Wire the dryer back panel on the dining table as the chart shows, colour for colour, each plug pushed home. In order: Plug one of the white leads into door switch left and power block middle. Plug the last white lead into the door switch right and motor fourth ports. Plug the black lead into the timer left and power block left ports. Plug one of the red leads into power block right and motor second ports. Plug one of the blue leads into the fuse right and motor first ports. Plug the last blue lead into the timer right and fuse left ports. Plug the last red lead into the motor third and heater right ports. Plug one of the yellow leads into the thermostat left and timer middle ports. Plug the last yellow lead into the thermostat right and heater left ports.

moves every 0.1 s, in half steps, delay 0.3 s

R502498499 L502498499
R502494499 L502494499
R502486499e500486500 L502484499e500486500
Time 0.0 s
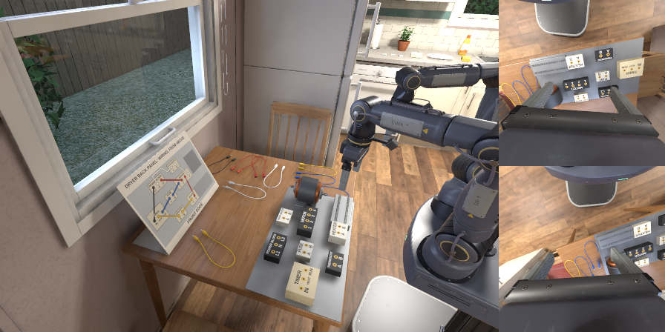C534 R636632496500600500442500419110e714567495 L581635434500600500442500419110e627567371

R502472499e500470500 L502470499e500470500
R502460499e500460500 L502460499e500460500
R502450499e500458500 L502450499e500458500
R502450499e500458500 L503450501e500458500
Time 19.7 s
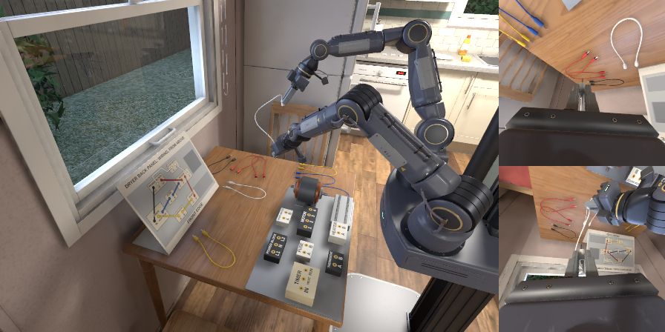C534 R535614523450586497502498400010e640545518 L530666513470577556417507445010e574568426

R498568418499490506500 L496512401500486496500
R501566416499490506500 L496512401499486498500
R505564411500490507500 L495512399499484498500
R505560411500490507500 L496510401501484497500
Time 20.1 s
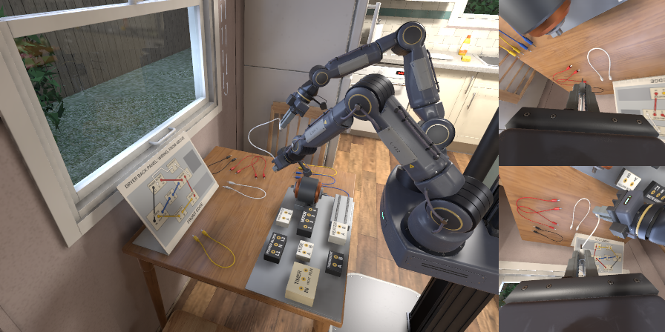C534 R533629509446584493509497400010e635546517 L529669494467578552423509437010e576562421

R506562409499490506500 L495512399499484498500e502486477
R507560410499490506500 L495512399498484501500
R507560410500490507500 L495512399498482501500
R508558412500490507500 L493512400497480502500
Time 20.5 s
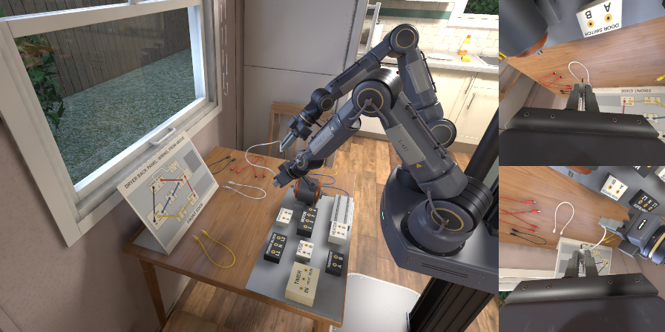C534 R534644490443581488517497402010e626546510 L528672472462579548431510429010e577557414

R507556415500490507500 L493514396493478504500
R506540435500494504500 L496516401492482505500
R505528456499496503500 L495520403492488505500
R505514478 L497536414492492505500
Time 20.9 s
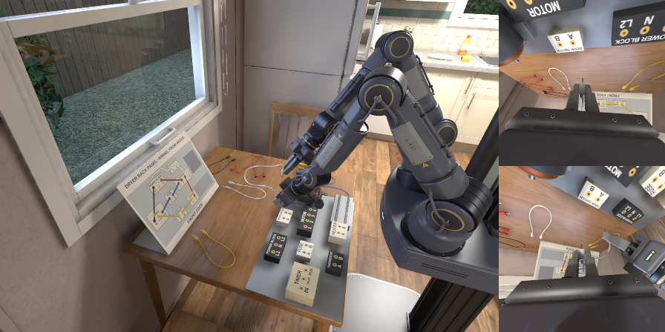C534 R535658470440578483525498403010e614548491 L527675449456580541441509420010e578555411

R503504493 L498552433495494503500e463544516
L499558461
L501552483498500501500
L504536495
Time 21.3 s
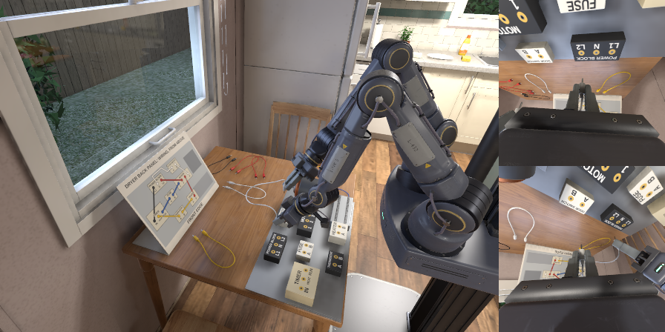C534 R535665459439577480528498404010e609551479 L526680428449580532449502414010e575557410

L503518501
hold
hold
hold
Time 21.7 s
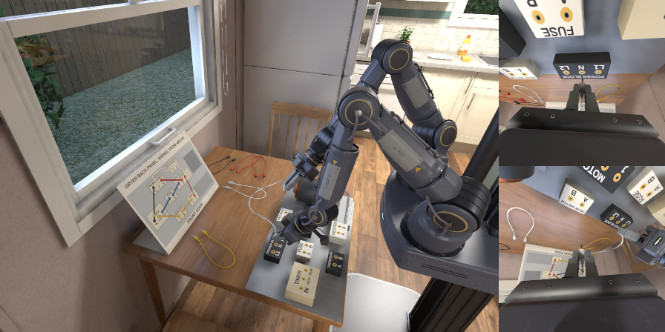C534 R535665459439577480528498404010e609551479 L526691423448580530450500413010e568567415

hold
hold
R503500501 L504498502
hold
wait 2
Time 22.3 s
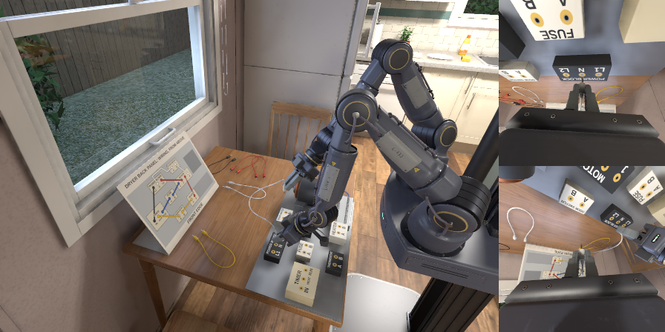C534 R535665459439577480528498404010e609551479 L526692423448580530450500413010e567568415

L503500501
L504502500
R501498502 L504504500
L503506498
L503512498
L503516498
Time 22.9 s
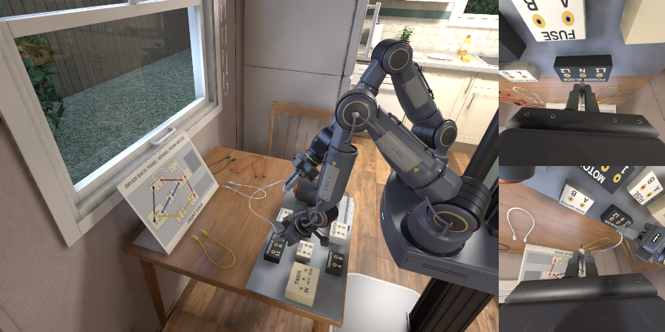C534 R536665459439577480528498404010e609551479 L526693423448580530450500413010e567569416

L504518500
L504522500
L504520500
L504520500
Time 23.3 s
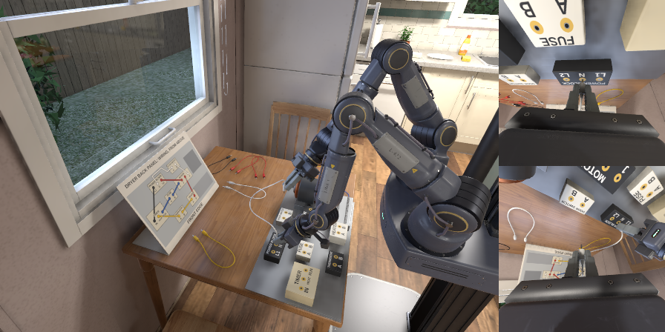C534 R535665460439577480528498404010e609551479 L526695423448580530450500413010e566571417

L504514500
hold
hold
L503506501
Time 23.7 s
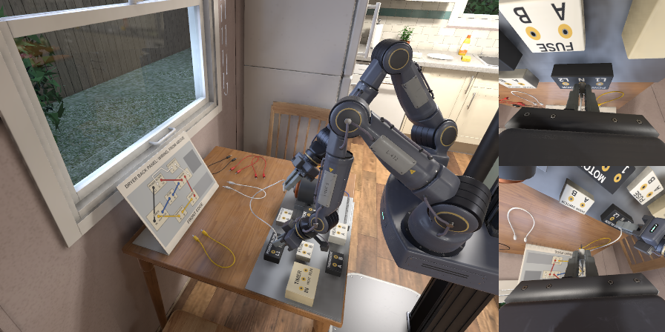C534 R535665460439577480528498404010e609551479 L526697423447579531450500413010e565574418

L503500501498500497512
hold
L503498501
hold
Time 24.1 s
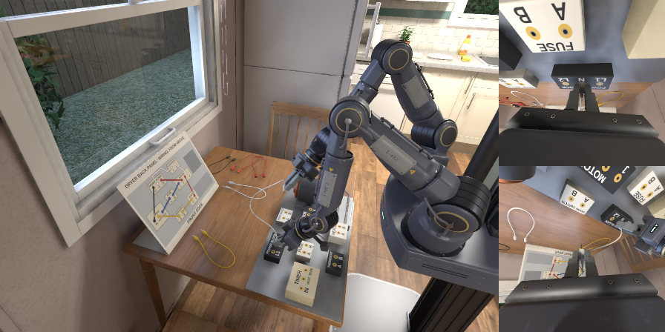C534 R535665460439577480528498404010e609552479 L526697423447579530450500413010e565574418

hold
hold
hold
hold
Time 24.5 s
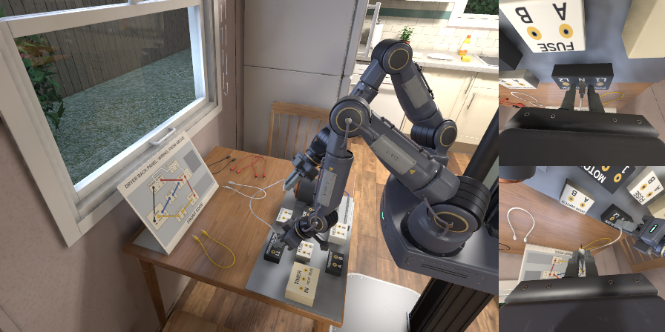C534 R535665460439577480528498404010e609551479 L527697423448580530450500413022e565573418

R503504498 L507490496
R505514497501502502500 L513478491
R509538492501506502500 L526464486
R510564486500510500500 L537456479e524458485
R510582489500512500500e454560420 L547456473e525458484
R507586493501510502500 L552458467500498500500e523460481
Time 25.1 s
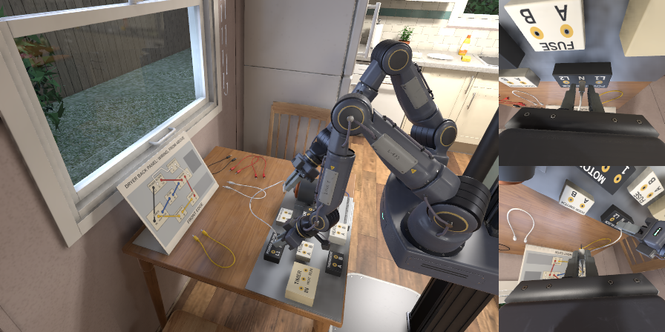C534 R536666460439577481528498404010e608552477 L528695422448580530450500413022e566571416

R505576497501508502500 L540454458500490500500e527454471
R504558500 L521448456500486500500e534450464
R503536501 L505454463500484500500
R503518501 L496464474500486500500
